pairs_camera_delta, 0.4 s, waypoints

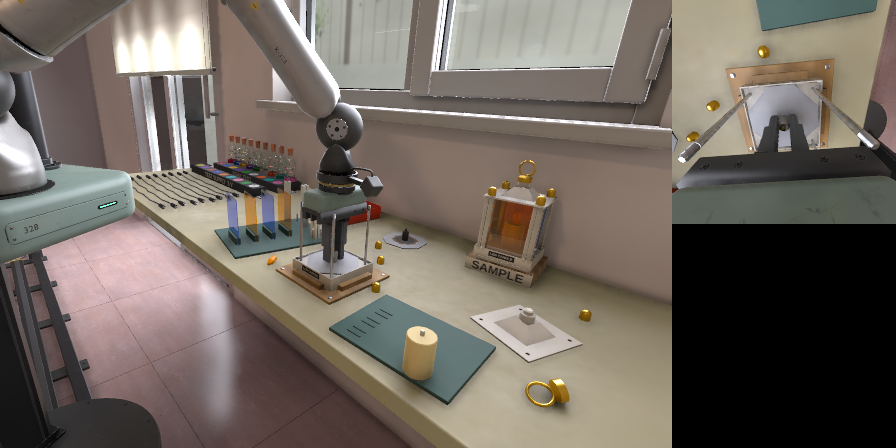R -4 54 658, -4 94 33, -73 19 -65, 14. Base. Camera 1052, 5 -94 -33

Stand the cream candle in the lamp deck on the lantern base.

position x=+0 y=-3 z=-1 rotation rx=+0.0 ry=+0.0 rz=+0.1 grip=+13 | base forward=+0 left=+0 turn_left=+0.0
